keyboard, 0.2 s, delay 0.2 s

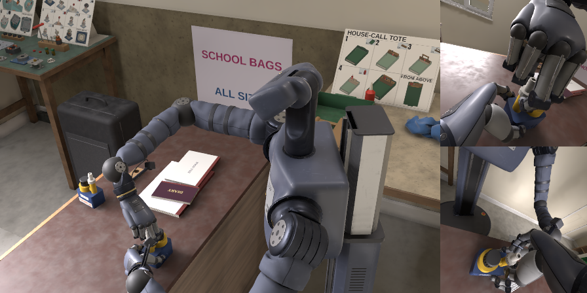R -262 968 1008, 0 100 0, 63 0 -77, 34, tips 15 22 124, 24 71 126, 6 71 125, -10 40 66, -21 39 60. L -263 1044 1010, 41 57 71, 87 0 -50, 51, tips 16 -12 124, 24 -78 126, 6 -78 125, -10 -43 56, -22 -42 51. Base. Camera 1078, -3 55 83, 100 5 0

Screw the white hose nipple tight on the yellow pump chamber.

R> d1 q21 x5 thumb 0 3 1 index 0 -5 0 middle 1 -3 1 L> x15
